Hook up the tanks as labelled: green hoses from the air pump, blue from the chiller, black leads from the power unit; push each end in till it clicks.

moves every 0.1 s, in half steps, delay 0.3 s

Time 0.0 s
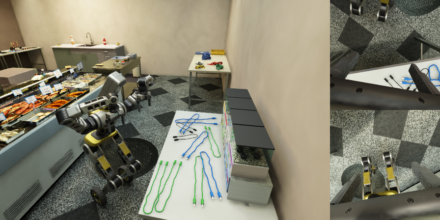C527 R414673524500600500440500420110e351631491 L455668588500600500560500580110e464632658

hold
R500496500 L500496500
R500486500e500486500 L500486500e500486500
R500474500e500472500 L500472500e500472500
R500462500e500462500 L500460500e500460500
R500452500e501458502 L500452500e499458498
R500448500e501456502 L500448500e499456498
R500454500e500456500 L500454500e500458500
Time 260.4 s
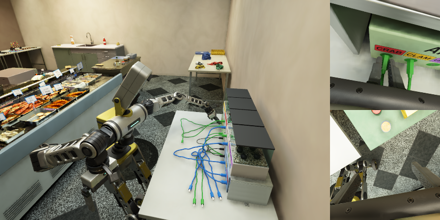C527 R445642363501600500450500413110e386619387 L618719612565574483476499403014e520652600

hold
hold
L504508500
L502506499
L500504500
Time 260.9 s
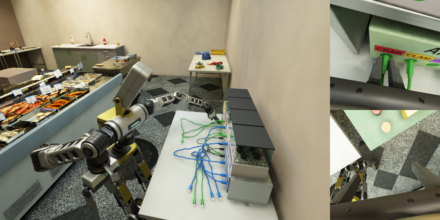C527 R445642363500600500450500413110e386619387 L618719612565574483476499403014e519651600

hold
L497504502
L496504500
hold
L494504501
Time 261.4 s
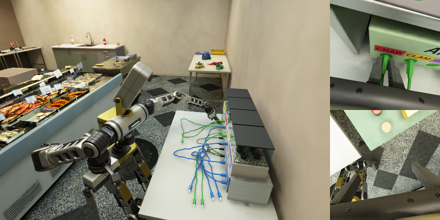C527 R446642363500600500450500413110e386619387 L618719612565574483476499403014e519651601

hold
hold
L494504501499502503518
hold
hold
hold
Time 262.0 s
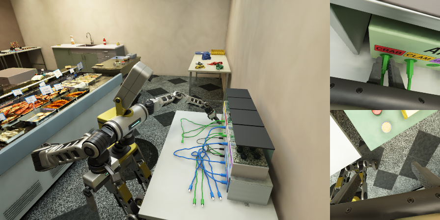C527 R446642363500600500450500413110e386619387 L618719612565574484477499403014e518650602

R500500500 L497498502
L484496504
L464488509
L438474512500506500500
L427454513500516500500
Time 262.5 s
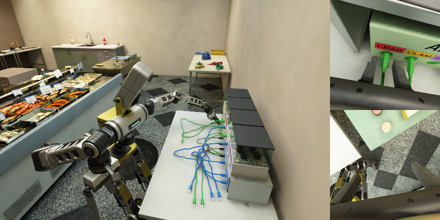C527 R446642363500600500450500413110e386619387 L616719612564575483476499403032e518650602

L442434512500528500500
L457422501500536500500
L456428483500540500500e465496520
L446442469500540500500
L436462456500540500500
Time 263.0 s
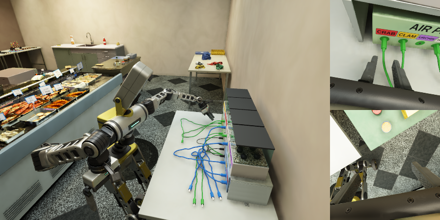C527 R446642364500600500450500413110e386619387 L602708616561575474462499407032e501649614

L432478449500540500500
L430490445498542501500
L429494444498542501500
L428496442498540501500e461512508
L428498442500540500500
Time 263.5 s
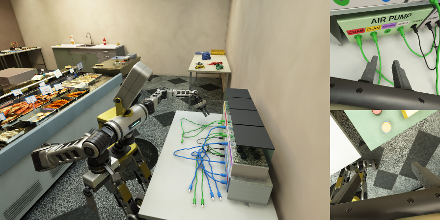C527 R446642363500600500450500413110e386619387 L584696604546575453429499430032e487649620

L429498444500540500500
L427498445498540501500
L428498446498540501500
L430496445498540501500e480510502
L429496444498540501500
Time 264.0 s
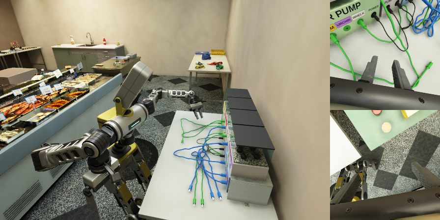C527 R446642363500600500450500413110e386619387 L564695589526575439408499460032e478651622

L427498445500538500500
L428498446500540500500
L427498445500540500500
L425504441498538501500
L431520447498532501500e488508500
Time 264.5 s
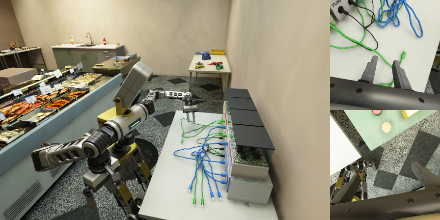C527 R446642363500600500450500413110e386619387 L547695576505575434400500492032e473652623

L457556469500522500500
L484578488500512500500
L497570499
L500544500
L500518500
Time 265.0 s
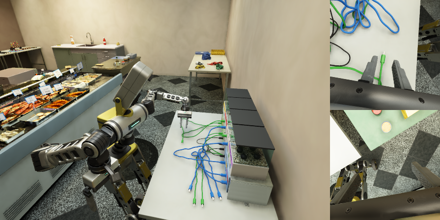C527 R446642363500600500450500413110e386619387 L531702565487575435402500520032e470653623

hold
L501500502
hold
L499502498500500500497
L499508489
L495518480500498500500
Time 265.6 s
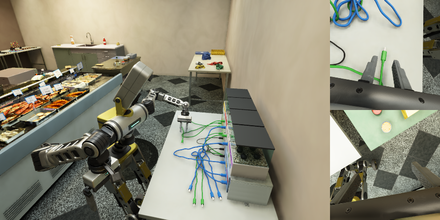C527 R446642363500600500450500413110e386619387 L531710565486574435402500520032e472652623

L494538469e511506499
L492554465500498500500e517510497
L496558472
L496552481500498500500
L498540492
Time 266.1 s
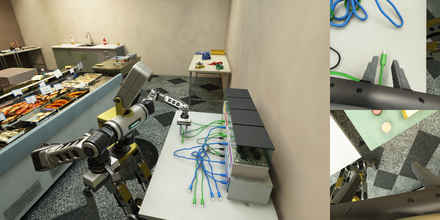C527 R446642363500600500450500413110e386619387 L530718559487574434402499519029e475653622

L499528498
hold
L500504500
hold
L500502500500500500471
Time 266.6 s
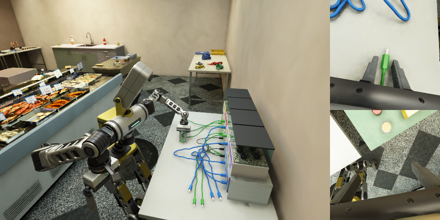C527 R446642363500600500450500413110e386619387 L529727556487574434402500519029e479653622

hold
hold
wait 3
L500490500
L500472500502498499500
L499442498500494500500
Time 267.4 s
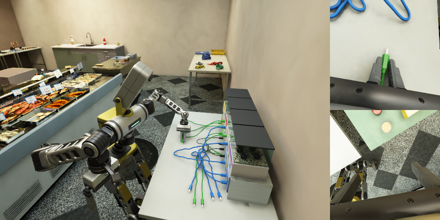C527 R446642363500600500450500413110e386619387 L529727556488574434402500518014e479654622

L501418502498488501500e453496506
L510410513498478501500e443502505
L521414525498468501500
L536428539498464501500
L547442551497464499500
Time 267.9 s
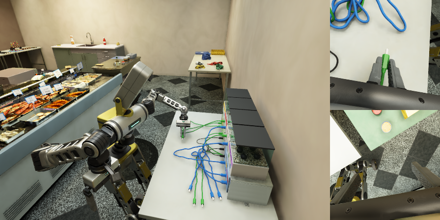C527 R446642363500600500450500413110e386619387 L530713557492574433401500512014e473653623

L552454560497464499500
L556464563500462500500e488504500
L559470563500462500500
L560472565499462498500
L559472568499464498500
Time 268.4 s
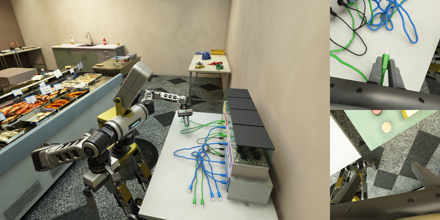C527 R446642363500600500450500413110e386619387 L541697569514573433402500479014e463652623

L559472568499464498500
L560472565499462498500
L560472565499462498500e516498500
L558472566500464500500
L558472566500464500500
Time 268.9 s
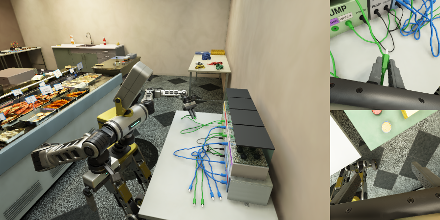C527 R446642363500600500450500413110e386619387 L557689587536572441415500447014e464651623

L558472566499462498500
L560474565501462497500
L563476563501462497500
L567480561499462498500e539492496
L572488554499464498500e549496493
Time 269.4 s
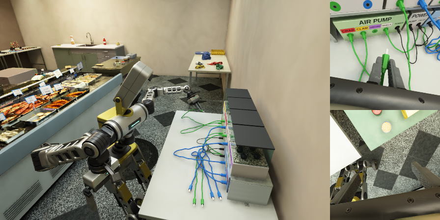C527 R446642363500600500450500413110e386619387 L573682604555571456438499421014e470648623

L577500544502464499500e556494489
L583520522502466499500
L584536498502472499500
R500500500 L575536487500482500500
L562528488
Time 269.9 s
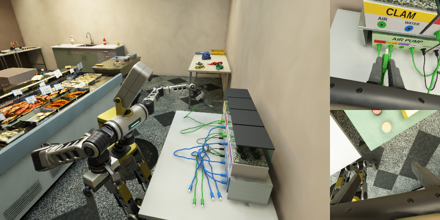C527 R446642363500600500450500413110e386619387 L592679618567571477468500405014e482646621

L545518491
L532508491502500499500
L518502495
hold
hold
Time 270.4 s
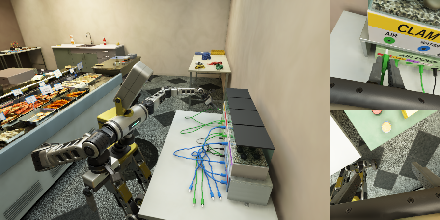C527 R446642363500600500450500413110e386619387 L609686615569571484478500402014e499645616

L500500500
hold
L506498499
L511498496
L519498494
L522500494
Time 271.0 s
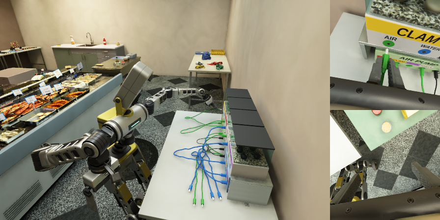C527 R446642363500600500450500413110e386619387 L611686615569571485478500402014e501646614

L525500495
L525500495499500498500
L527498494499500494500
L533500493
L535498492498498492500
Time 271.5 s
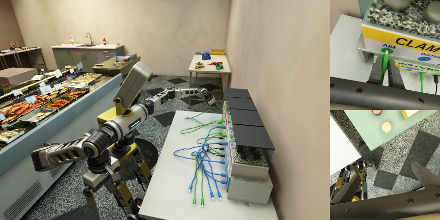C527 R446642363500600500450500413110e386619387 L615686614569571484478500402014e506646612

L539498492
L541498491
L535498492
L524498493501498493500
L504506500500500500500
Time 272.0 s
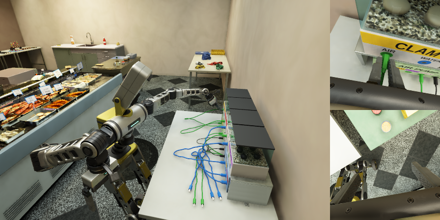C527 R445642363500600500450500413110e386619387 L618686613569571483477499403014e510646609

L506506499
hold
R503500501 L508506498
R504500500 L506506499
L504506500
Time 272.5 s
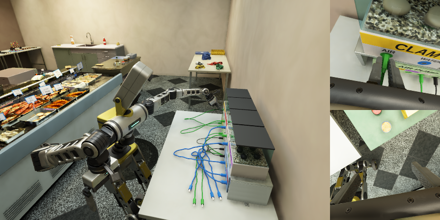C527 R445642363500600500450500413110e386619387 L618686613569571483477499403014e509646609

L503504501
L500502500
hold
L497502499
L496502500
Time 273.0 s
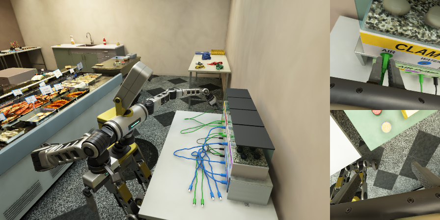C527 R446642363500600500450500413110e386619387 L618686613569571483477499403014e509646609

L494502501
hold
hold
L494502501499500503518
hold
hold
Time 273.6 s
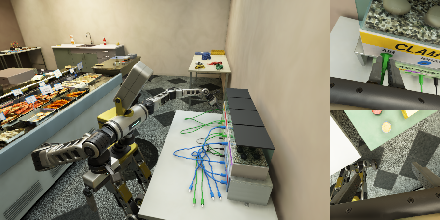C527 R446642363500600500450500413110e386619387 L618686613569570483478499403014e508646610

hold
L496498500
R498500501 L483494503
L461486508
R500500500 L434472514500502500500
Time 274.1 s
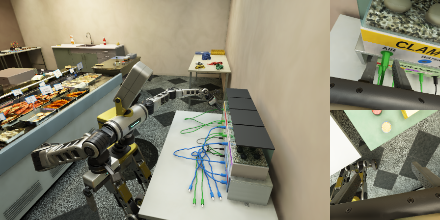C527 R446642363500600500450500413110e386619387 L617686614568571483478499403032e508646610

L428450515500506500500
L443424509501510502500
L454418484501514502500
L450434452501518502500
L443458427500522500500e458504515
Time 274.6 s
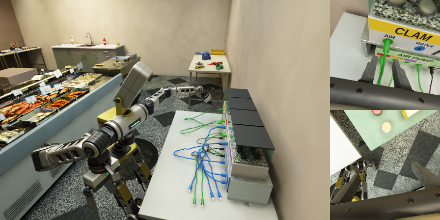C527 R446642363500600500450500413110e386619387 L605680616568571482476499403032e496645617

L438484411498522501500e455506514
L437504405498524501500e454506512
L438512402499524503500
L438512402499524503500
L438514402500526500500
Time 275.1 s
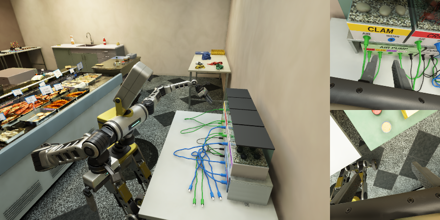C527 R446642363500600500450500413110e386619387 L590665603564571472461500408032e485644621

L438516402500526500500e477506504
L438514402499524503500
L439512404499524503500
L437512405498524501500
L439512404500524500500e500502500
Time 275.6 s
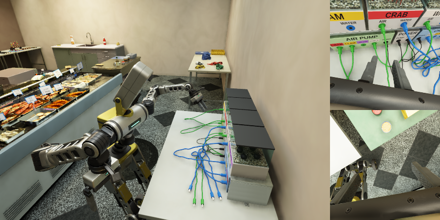C527 R446642363500600500450500413110e386619387 L573669577556572459441500419032e476645623

L439512404501524502500e509502500
L440514403501524502500e521500497
L444514401498524501500e530502497
L450516400498524501500
L460520396500524500500
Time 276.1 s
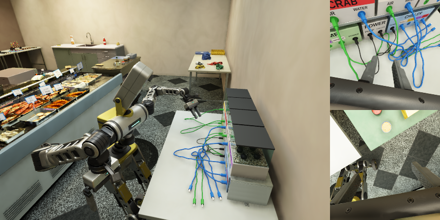C527 R446642363500600500450500413110e386619387 L555672549544573448424499435032e476645623

L470522393500524500500
L480524392501524502500
L490526393501522502500
L499528393500522500500
L505530394500522500500
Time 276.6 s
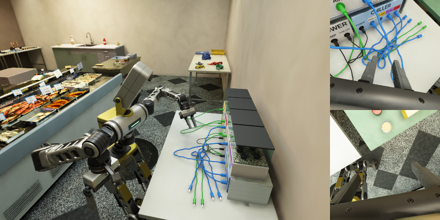C527 R446642363500600500450500413110e386619387 L544677525533573440413499451032e489644619

L506530393500524500500
L506530393500524500500e588514416
L506530393500522500500
L507528395499522498500
L507530395500522500500
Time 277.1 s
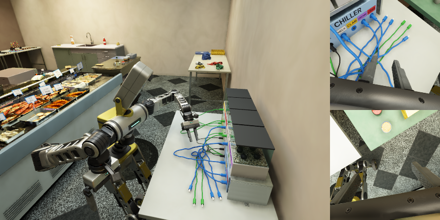C527 R446642363500600500450500413110e386619387 L543684496519574435404499471032e518648602

L509530394500522500500
L509528394500522500500
L508530397500522500500
L508530397499522498500
L508530397499520498500
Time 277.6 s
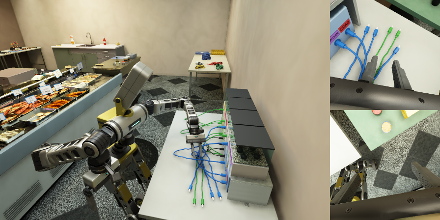C527 R446642363500600500450500413110e386619387 L544693464503574433400499494032e537654570

L507534398501518497500
L508544408502514499500
L507558427500508500500
L506562453497504499500
L505552481499502498500
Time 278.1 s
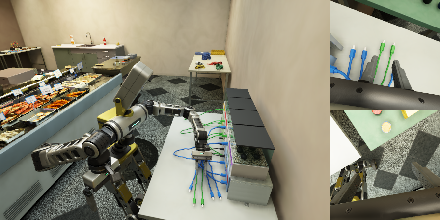C527 R446642363500600500450500413110e386619387 L545701439492574434401499511032e539659547

L505532497
L504514503
hold
hold
L500500500
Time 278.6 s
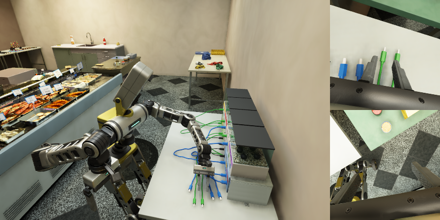C527 R446642363500600500450500413110e386619387 L546714428489575434401499516032e536666534

L500504496500500500497
L498512485
L497528474
L496546468500502500500
L496554472
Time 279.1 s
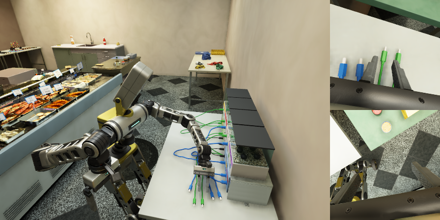C527 R446642363500600500450500413110e386619387 L546715427489574434401499516029e536667534

L497544483
L499528494497500499500
L502512499
hold
L502502499502500499471
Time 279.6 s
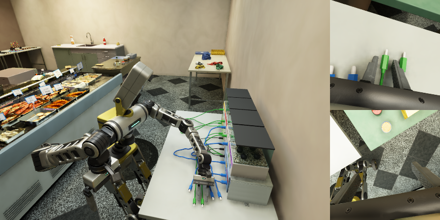C527 R446642363500600500450500413110e386619387 L545727421488574434401500517029e531673525

hold
L497502499
hold
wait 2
L498486501
L497468502
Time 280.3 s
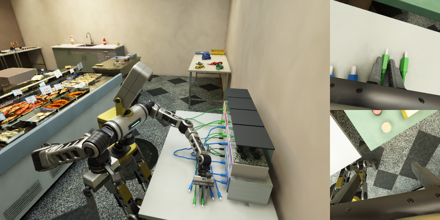C527 R446642363500600500450500413110e386619387 L545727421489574434401500517014e531673525

L491436500500498500500
L478414501498496501500
L465402504498492501500e523440521
L457400506500488500500
L452400504500484500500
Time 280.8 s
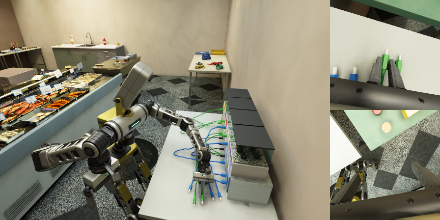C527 R446642363500600500450500413110e386619387 L544718421489574434401500516014e533669527

L447402504500480500500
L447402504498478501500
L448402506499478503500
L448402506499478503500
L447402504498478501500
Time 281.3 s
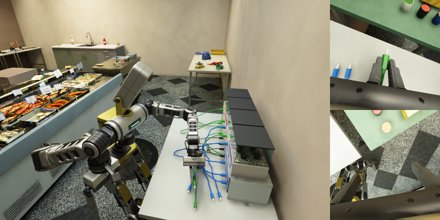C527 R446642363500600500450500413110e386619387 L530689423500573432400501500014e538650532

L447404504498476501500
L448404506500476500500
L449402511500478500500e478422478
L452400516498478501500e474420482
L460400527498478501500e474430491
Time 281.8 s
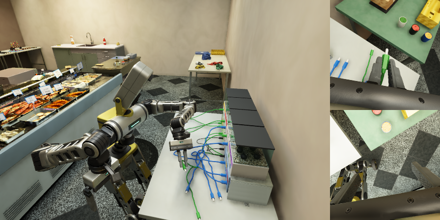C527 R446642363500600500450500413110e386619387 L516662425514572433402500479014e536634527

L471404537500478500500
L484412548500478500500
L494422554500480500500
L503446546500486500500
L507470533500492500500
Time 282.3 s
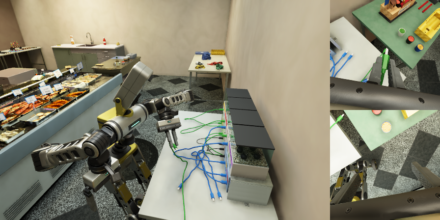C527 R446642363500600500450500413110e386619387 L507637433528572436408500460014e530615527

L506488515500496500500
hold
L500500500
hold
hold
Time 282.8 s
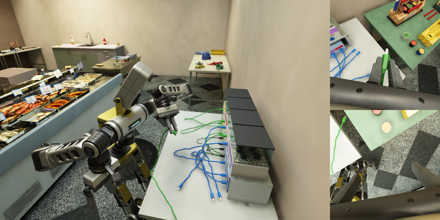C527 R446642363500600500450500413110e386619387 L508628441533571438412499453014e529611531

hold
hold
hold
hold
hold
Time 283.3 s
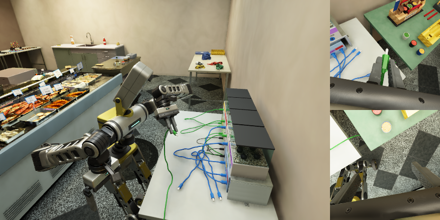C527 R446642363500600500450500413110e386619387 L508629441533571438412500453014e529610531

hold
hold
hold
hold
hold
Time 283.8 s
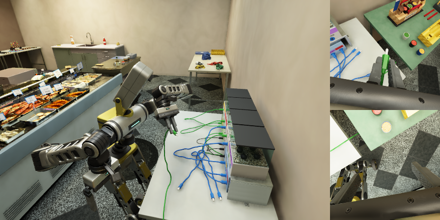C527 R446642363500600500450500413110e386619387 L508629440533571438412499453014e529610531

hold
hold
hold
hold
hold
